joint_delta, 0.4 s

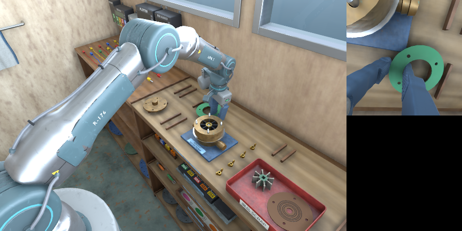R joints -14 63 64 9 52 15, 719 198 31, 1 12 -99, 12 99 12, 29. Torso joints 234. Base. Camera 162 -356 676, 41 65 -64, 80 -59 -8

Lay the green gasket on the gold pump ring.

R500480500498519503495 B500500500
